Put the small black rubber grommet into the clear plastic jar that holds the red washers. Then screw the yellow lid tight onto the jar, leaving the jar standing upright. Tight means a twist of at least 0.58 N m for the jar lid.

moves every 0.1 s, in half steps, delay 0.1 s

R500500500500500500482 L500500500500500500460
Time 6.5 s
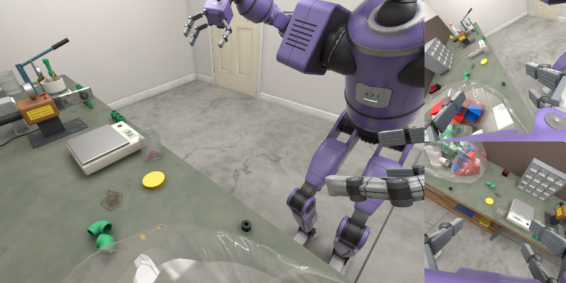C535 R487545474455565439414489551128e584548533 L546554309447556564583519553128e640576280

R492514493 L501504503488508509460
R484538481 L499510506469520524460
R475560471 L497518512456530534500
R468576464 L498526515447538541500
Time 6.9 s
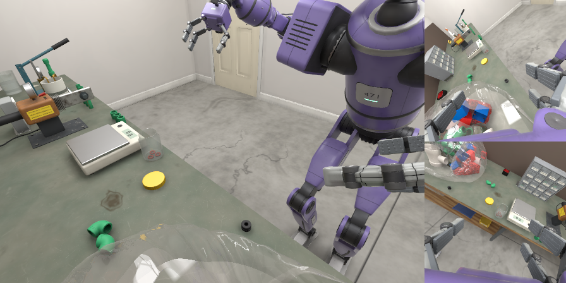C535 R485549472455565439414489550126e583549533 L546555309446558561584532544128e640576280

R465580460501504498500 L499530521443542540460
R465576460501512494500 L497534524441544539460
R465574460503524488500 L496538526441546537460
R466574459507540481500 L496542526440546534478e492522509
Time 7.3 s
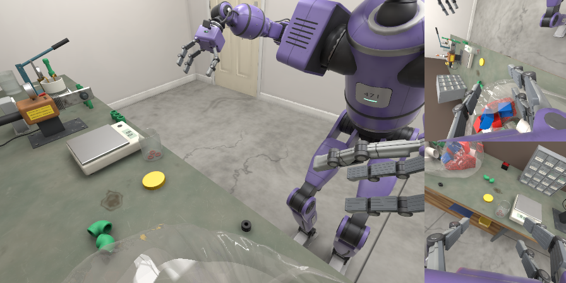C535 R478566464454566440416491554110e578554532 L545562314445566551575566496068e639580282

R464572455506550478500 L496542526442548530500e492520509
R463572450506554478500e413454497 L496540526443550529500e493514508
R463572445507556481500e384478484 L492538528442550526500
R460566439505558484500 L491538527443550524500
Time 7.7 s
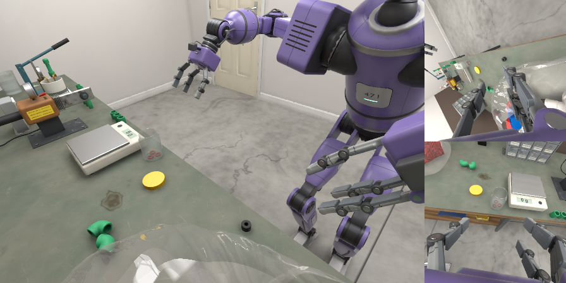C535 R469584452448578464443500582110e565542533 L544572320445574538541564435046e638585284

R460556431503560488500 L491538527443552521500
R459544424505562491500 L489540526442554519500
R459528417505564496500 L486540527441556516500
R461506409505564499500e332434368 L485538526441558516500
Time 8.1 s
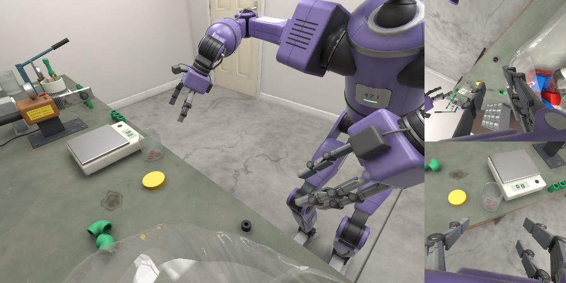C535 R460596436445583492486501599110e531538522 L541581327446580526499530404046e635585284

R464492408503562502500 L485538526442558514500
R460492411504562505500 L485538526443558510500
R456506429504560509500 L481536528442560507500
R454526463504558512500 L476534525443562505500
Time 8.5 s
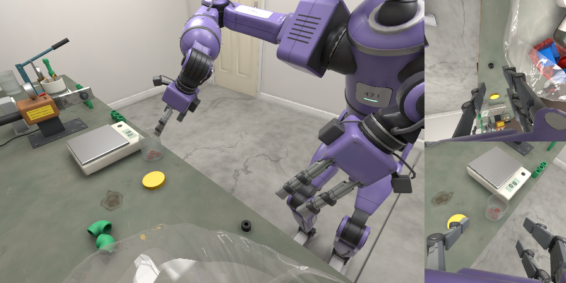C535 R452596419446582518529498596110e499521487 L538589332447583514459489409046e630582283

R463540496504548512500 L475532527443562501500
R472536511501532510500 L473530526443562498500
R482526515499518506500 L471528525444562496500
L469530524446562493500
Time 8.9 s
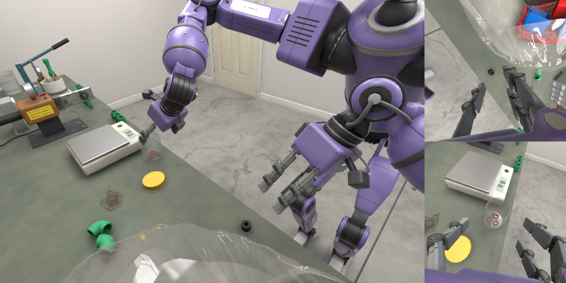C535 R443603415450577541563500578110e491514463 L531597338450587499421454458046e618577283

L469532521447562491500
R501500498500498500500 L470532519446562489500
L473532518448562485500
L475532515449564483500
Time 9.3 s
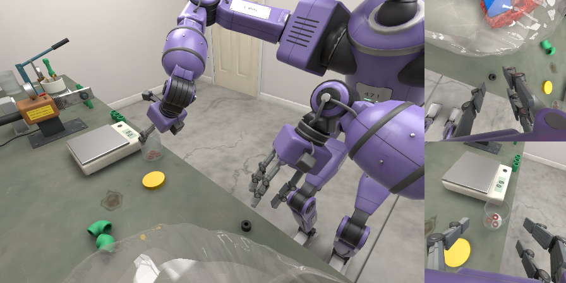C535 R443604416450576541564500577110e491515462 L524604343454587486412457520046e603571285

L478528510452560483500
L482524506459550482500
L487526502471536487500
L488534497485518493500
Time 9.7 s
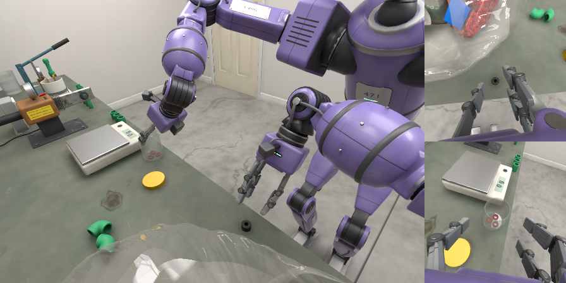C535 R443604416450576541564500577110e491515462 L519611345457587474427483566046e591564289

L489532496
L494516499
hold
hold
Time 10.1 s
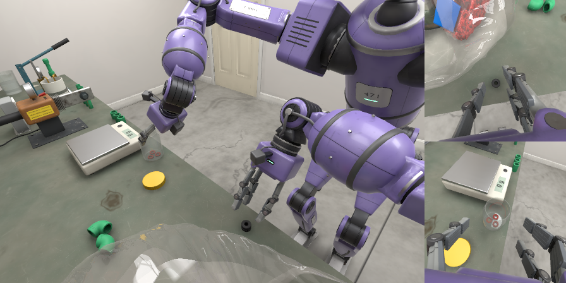C535 R443604416450576541564500577110e491515462 L517616344458586473429487570046e590565290

hold
R489518510 L494518494
R476536521 L487538490
R466550529501500498500e495516497 L485544491
R464556532e493522496 L486540492503500499500
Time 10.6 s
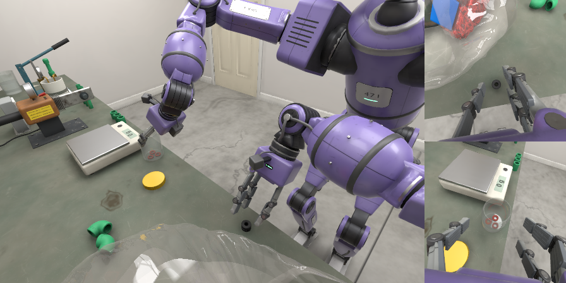C535 R440608418450576541564500577110e490516461 L516620343458587473429487569046e591567290

R468552530 L490532494
R472542523 L493522496
R478532517 L497512498
R485524514
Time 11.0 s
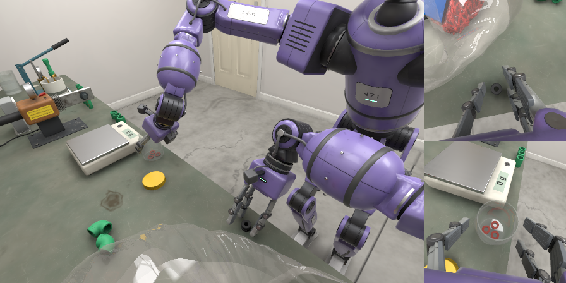C535 R433620424451577542564499577110e489519459 L514627341458587474429486569046e591571291

R493512508
hold
R500500500
hold
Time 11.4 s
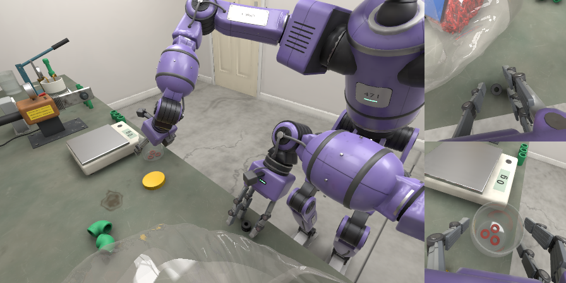C535 R431623426451577541564500577110e489520458 L514628341458587474429486569046e592571291

R500500500500500500460
R500500500500500500460
R500500500500500500460
hold
R500500500500500500460
R500500500500500500468
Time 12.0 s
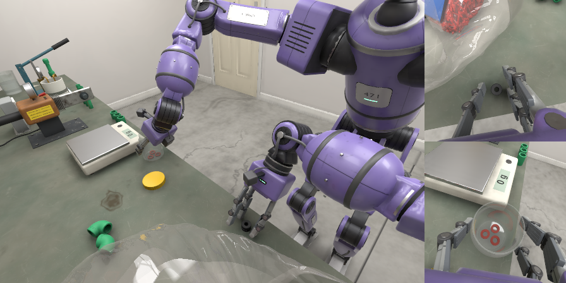C535 R431623426451577541564500577087e489520458 L514628341458587474429486569046e592571291

hold
hold
hold
hold
R506474494499492497500 L500500500500500500466
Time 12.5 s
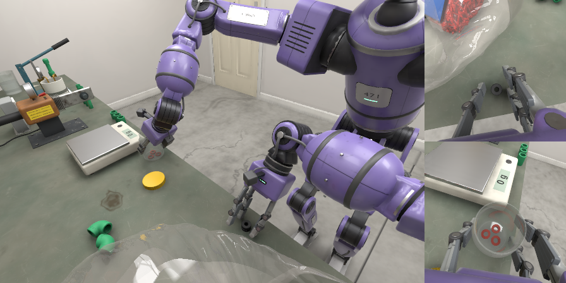C535 R431623426451577541564500577076e489520458 L514628341458587474429486569046e592571291

R515450483498482496500
R534450460498474496500
R553464436499466495500
R562482421499462495500
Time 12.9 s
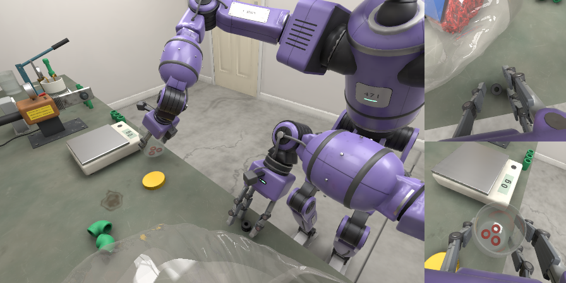C535 R435615422448578534554499584076e491518466 L514628341458587474429486569039e592571291

R566496418498462496500
R568500417498462496500e496498484
R569500416497462498500
R568502417498462499500
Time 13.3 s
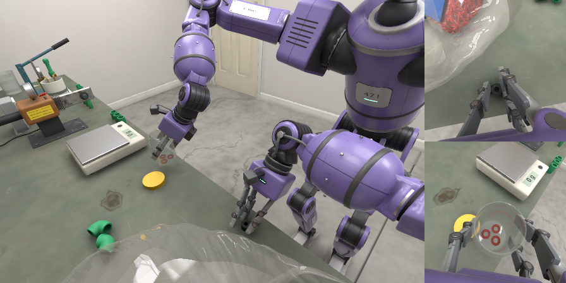C535 R450612404443580516526499596076e491516464 L514628341458587474429486569023e592571291

R569502416499460502500
R567506419499462502500
R563512426498462503500
R548528443500462504500
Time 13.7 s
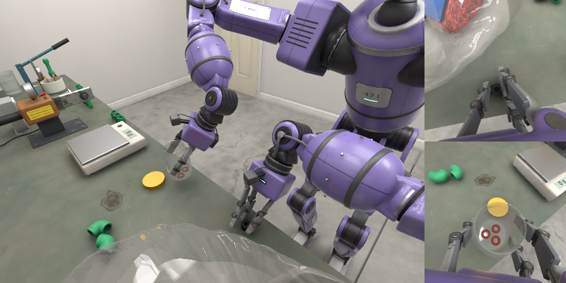C535 R465613385439579498497500600076e489514454 L514628341458587475429486569023e592571291

R531542460499464506500
R517544480500474504500
R506534494499486502500
R500518500
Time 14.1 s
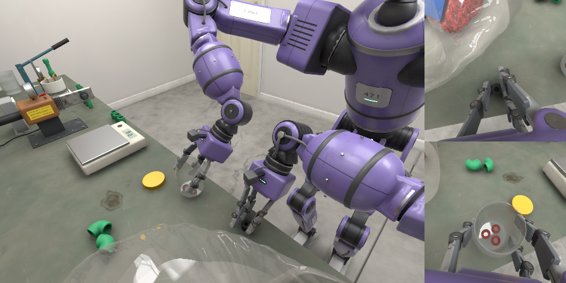C535 R473621376438577482472499596076e488517445 L514628341458587475429486569023e592571291

Re499508502
R500502500500500500500
hold
R500502500500500500524
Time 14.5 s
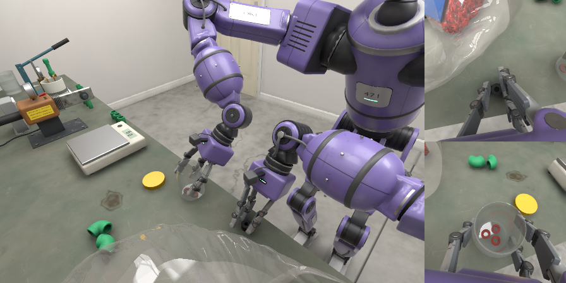C535 R473623376439577481469500595076e488518445 L514628341458587474429486569023e592571291

hold
hold
hold
hold
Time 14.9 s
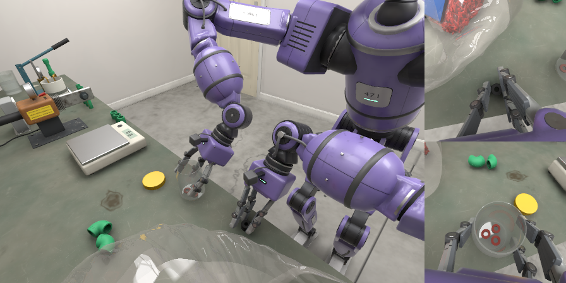C535 R474623376439577481469500595091e488518445 L514628341458587474429486569023e592571291

hold
hold
hold
R508472502500500500494 L504478505500502500500
R517442506 L505452510500506500500
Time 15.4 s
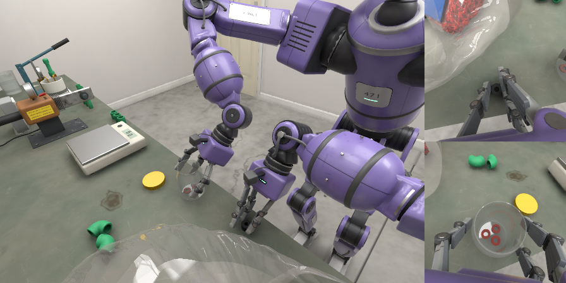C535 R474623376439577481469500595100e488518445 L514627341458587475429486569023e592571291

R523424509502498497500 L495428520499514502500
R519422511507496492500 L480422533499520502500
R490426517516490482500 L461430542500522500500
R459438522523484470500 L442442549501524503500
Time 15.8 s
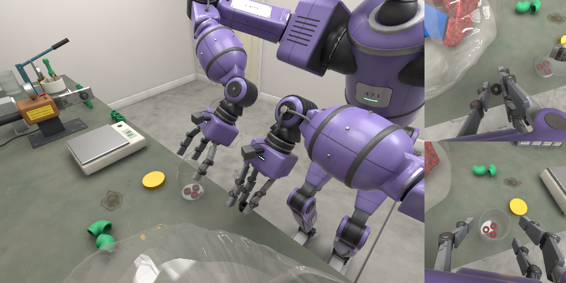C535 R478606378443580482467497594094e490512455 L511612347454586479438486577023e589563290

R429464525524480463500e514508562 L430456554501524503500
R410488525523476462500e505510526 L427464552500524504500
R400504526521476461500e496502491 L423470550500524504500
R401508524519476460500e488498458 L422470551500524504500
